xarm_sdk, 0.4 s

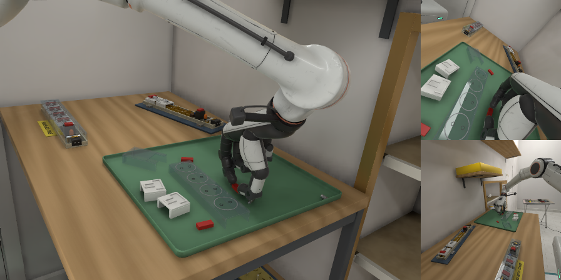R 600 -286 9, 0 1 -100, 13 99 1, 9, tips 24 44 154, 25 87 157, 9 61 96, -14 57 87, -30 57 78. Camera 207 -762 365, 51 77 -38, 85 -53 8
arm.set_servo_cartesian([599.6, -286.0, 9.1, 179.4, 0.0, 172.3])
arm.set_gripper_position(56)
arm.move_thumb(24.4, 43.9, 154.3)
arm.move_index(25.1, 87.0, 156.8)
arm.move_middle(9.1, 61.3, 96.3)
arm.move_ring(-13.6, 57.3, 86.6)
arm.move_little(-29.9, 56.9, 78.0)

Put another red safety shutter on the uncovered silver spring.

arm.set_servo_cartesian([600.2, -286.1, 32.6, 179.5, 0.1, 172.3])
arm.set_gripper_position(0)
arm.move_thumb(24.9, 49.4, 152.3)
arm.move_index(25.9, 81.2, 154.6)
arm.move_middle(9.2, 61.9, 90.9)
arm.move_ring(-13.9, 58.7, 81.3)
arm.move_little(-30.2, 58.5, 73.5)
